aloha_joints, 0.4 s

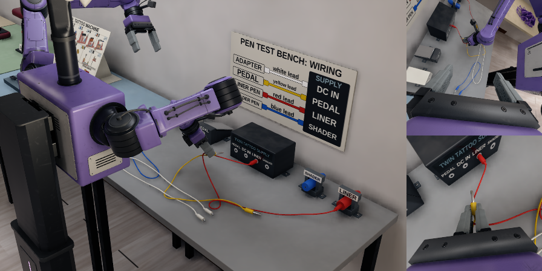R joints 106 21 54 111 38 86 98, 506 -103 86, 48 -24 -84, -43 -90 1, 12. L joints 159 46 27 94 20 -94 145, 470 207 406, -11 -66 -74, -97 -11 24, 94. Torso joints 806. Base. Camera -538 -1235 1023, 58 65 -49, 75 -66 0
[2.767, 0.805, 0.465, 1.645, 0.355, -1.646, 2.533, 1.00, 1.849, 0.374, 0.948, 1.934, 0.656, 1.504, 1.702, 0.13, 0.806, 0.000, 0.000, 0.000]

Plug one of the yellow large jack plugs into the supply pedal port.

[2.773, 0.815, 0.459, 1.648, 0.352, -1.650, 2.532, 1.00, 1.735, 0.062, 1.063, 1.605, 0.730, 1.362, 1.448, 0.01, 0.806, 0.000, 0.000, -0.001]
